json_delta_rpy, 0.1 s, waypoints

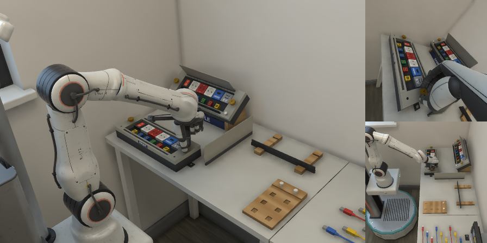R 519 84 80, 3 2 -100, 72 70 4, 15, tips 21 48 176, 34 85 177, 8 83 177, -14 60 80, -31 59 72. Base. Camera -303 -835 929, 57 64 -52, 71 -70 -8

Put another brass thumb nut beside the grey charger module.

{"arm": {"position": {"x": -0.5, "y": 0.5, "z": -0.6}, "rotation": {"roll": 0.7, "pitch": 0.2, "yaw": 0.0}, "grip": 0.15, "thumb": {"thumb_x": -0.3, "thumb_y": -2.9, "thumb_z": -0.6}, "index": {"index_x": 0.1, "index_y": 3.1, "index_z": -0.1}, "middle": {"middle_x": 0.0, "middle_y": 3.1, "middle_z": -0.5}, "ring": {"ring_x": -0.2, "ring_y": 0.4, "ring_z": -0.4}, "little": {"little_x": 0.6, "little_y": 0.0, "little_z": -0.1}}, "base": {"forward": 0.0, "left": 0.1, "turn_left": 0.0}}
